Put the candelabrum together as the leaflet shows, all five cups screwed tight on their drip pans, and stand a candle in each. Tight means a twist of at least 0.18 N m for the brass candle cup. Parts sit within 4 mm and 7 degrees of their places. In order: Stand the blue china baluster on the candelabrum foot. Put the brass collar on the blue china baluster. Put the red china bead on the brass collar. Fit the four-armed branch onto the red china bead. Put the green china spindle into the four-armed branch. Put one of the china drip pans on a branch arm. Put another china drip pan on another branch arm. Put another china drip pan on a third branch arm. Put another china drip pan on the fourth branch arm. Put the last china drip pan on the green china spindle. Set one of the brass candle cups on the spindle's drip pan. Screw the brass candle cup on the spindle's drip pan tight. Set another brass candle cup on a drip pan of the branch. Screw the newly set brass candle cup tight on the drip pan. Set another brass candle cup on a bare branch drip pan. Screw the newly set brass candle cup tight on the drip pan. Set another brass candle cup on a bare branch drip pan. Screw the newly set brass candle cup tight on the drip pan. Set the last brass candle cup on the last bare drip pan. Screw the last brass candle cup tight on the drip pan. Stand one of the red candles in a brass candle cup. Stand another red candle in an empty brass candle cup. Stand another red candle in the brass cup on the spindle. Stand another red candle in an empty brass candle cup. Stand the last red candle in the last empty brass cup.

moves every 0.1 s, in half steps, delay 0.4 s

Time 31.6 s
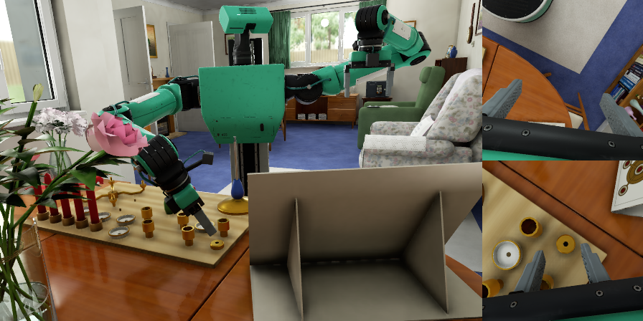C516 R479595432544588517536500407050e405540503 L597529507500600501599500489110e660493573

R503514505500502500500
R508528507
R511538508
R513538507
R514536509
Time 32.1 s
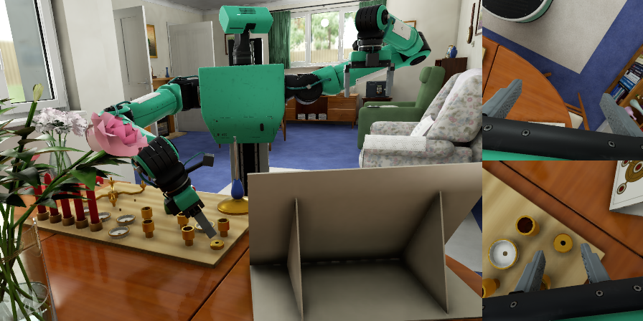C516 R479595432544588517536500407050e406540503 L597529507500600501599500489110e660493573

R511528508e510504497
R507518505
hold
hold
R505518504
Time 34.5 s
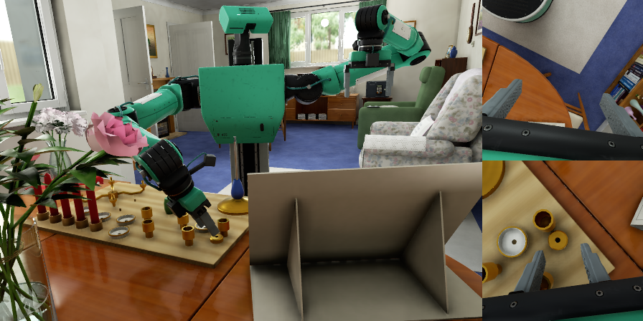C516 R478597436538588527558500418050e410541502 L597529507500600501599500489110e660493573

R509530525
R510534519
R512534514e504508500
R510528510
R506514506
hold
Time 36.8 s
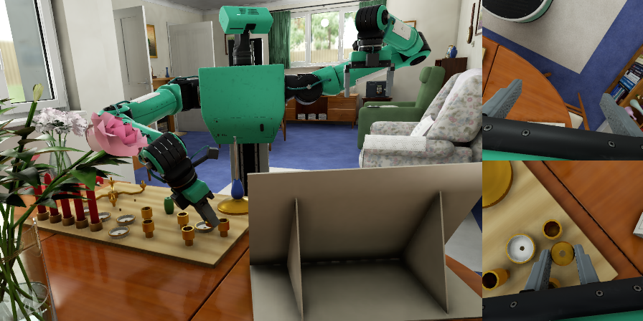C516 R480591441538588527558499419033e406540503 L597529507500600501599500489110e660493574

R514432581
R512432582
R513432584e474462514
R514432581e478458514
R514430581502502499500e481456515
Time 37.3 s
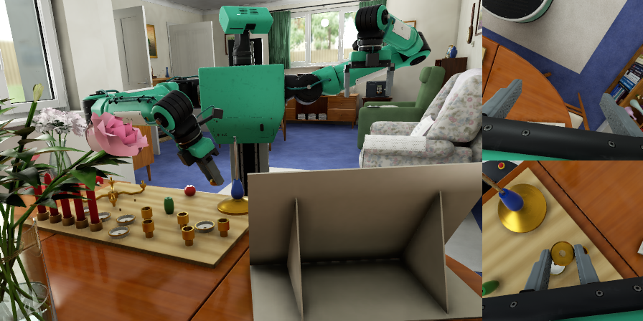C516 R483573456538589526558499419033e395530507 L597529507500600501599500489110e660493574

R514436581e484464513
R512436577
R511460562
R508490544
R503502523
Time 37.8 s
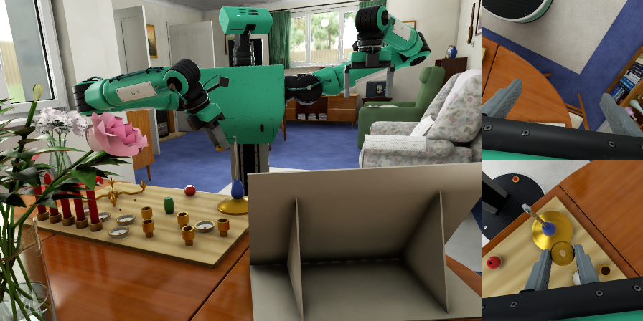C516 R487553479538589526558499418033e387521511 L597529507500600501599500489110e660494574

hold
hold
hold
R511504512
R525506521500498500500
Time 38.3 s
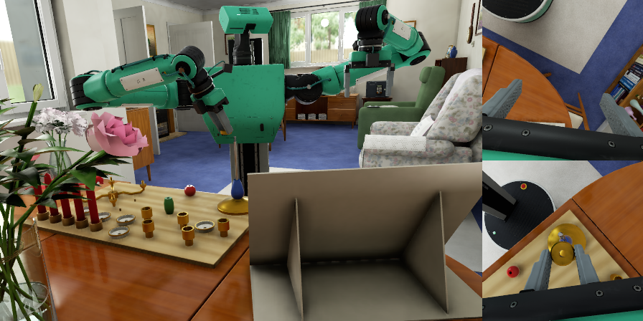C516 R489546491538588527558500418033e384516514 L597529507500600501599500489110e660493573

R528510523
R524512519
R511508512
hold
hold
hold
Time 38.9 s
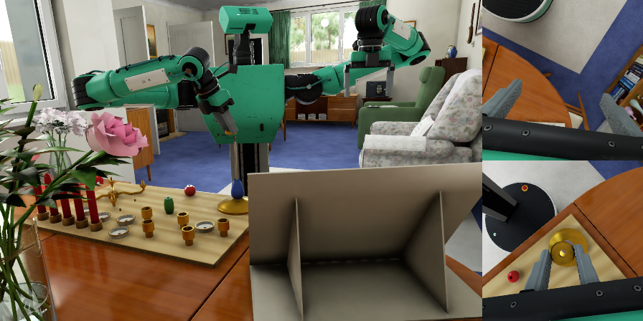C516 R493547494538588527559500419033e387516512 L597529507500600501599500489110e660493573

R499502503
R499506503
R499510503
R498510501
R498510501
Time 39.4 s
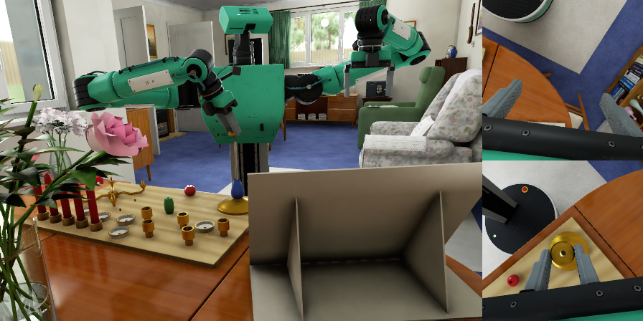C516 R495548495538588527559500419033e387517511 L597529507500600501599500489110e660493573

R498510501
R499510503
R499508503
hold
hold
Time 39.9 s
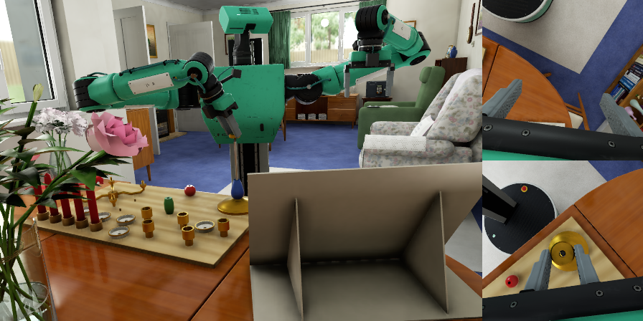C516 R495550495538588527559500419033e387518511 L597529507500600501599500489110e660493573

hold
R497524504
R497548504
R496568502
R498574501
R498578501e496532502
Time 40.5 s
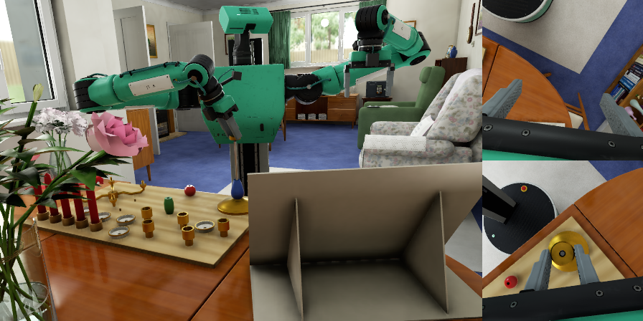C516 R495552495538588527559500419033e387519511 L597529507500600501599500489110e660493573

R498578501e496528502
R496576502
R497568504
R498548501
R499530503
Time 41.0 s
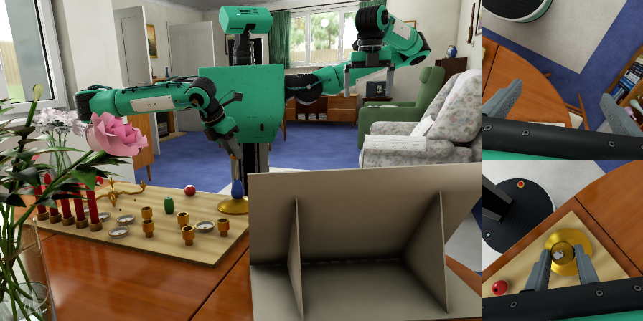C516 R495568495538588528559500419033e386527512 L597529507500600501599500489110e660493573

R499514503
hold
hold
R498500501
hold
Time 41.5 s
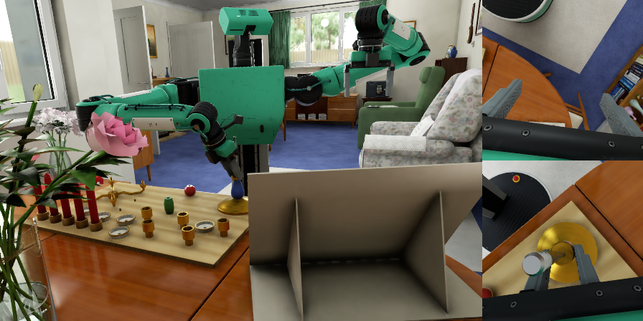C516 R495583495538588527559500419033e386535512 L597529507500600501599500489110e659493574

hold
hold
R499502503500500500517
hold
hold
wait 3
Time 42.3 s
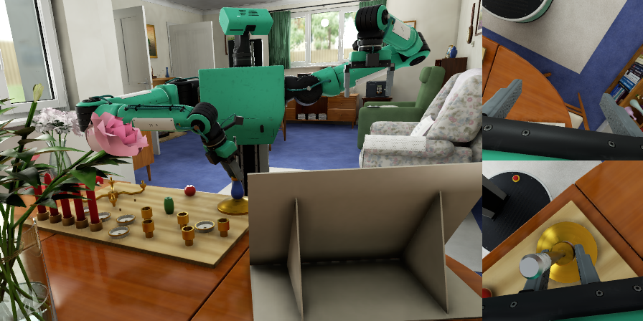C516 R495583495538588527559500419034e386535512 L597529507500600501599500489110e659493574

R478490489500500500505
R454482482
R427488499
R412504527
R408520552
R414530567e425502575
R417534574
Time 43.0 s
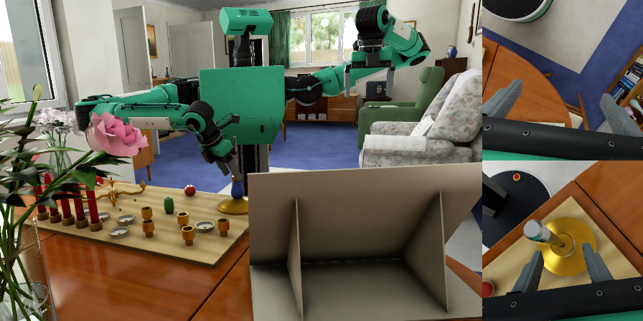C516 R491581493538588528558500419055e383534514 L597529507500600501599501489110e659493574

R417534574
R416534572
R420532571
R436526558
R455520543
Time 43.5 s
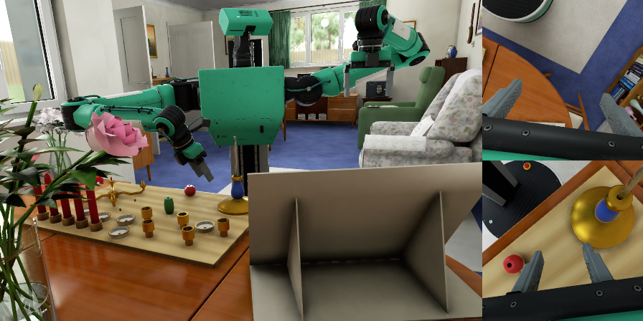C516 R470585504538588527558500419055e364535532 L597529508500600501599501489110e659494574

R476512522
R491506509
hold
hold
R505516504500502500500e503494496
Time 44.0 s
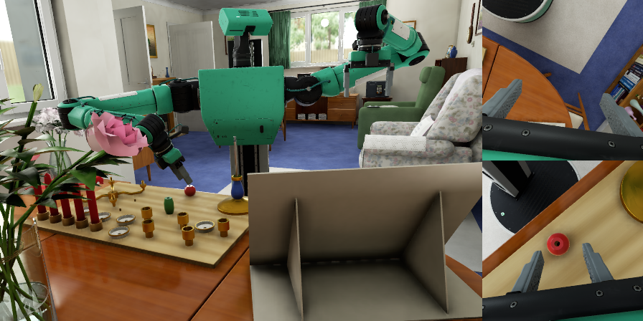C516 R450593522539588527558499419055e350537555 L597528508500600501599500489110e659494574

R510532506
R514540509
R515542510
R512536509
R510530510
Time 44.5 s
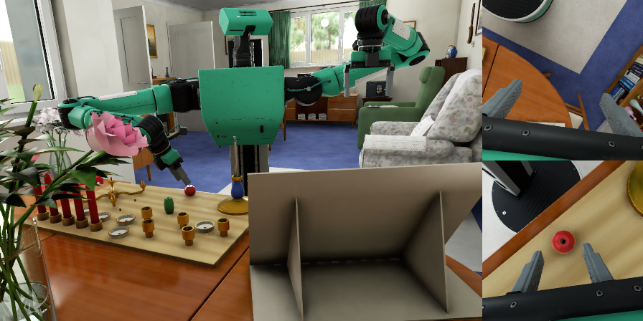C516 R450594523538588527558500419055e350537556 L597528507500600501599500489110e659493574

R506518506
hold
hold
hold
R501502502498500501472
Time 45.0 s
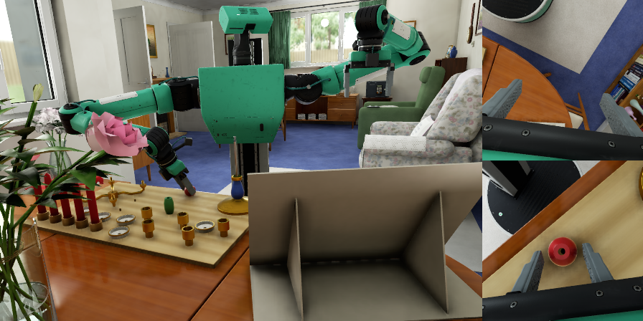C516 R453604525539588527558500418055e351541554 L597529507500600501599500489110e660493573

hold
R499502503500500500500
hold
R502490499
R508468493500502500500
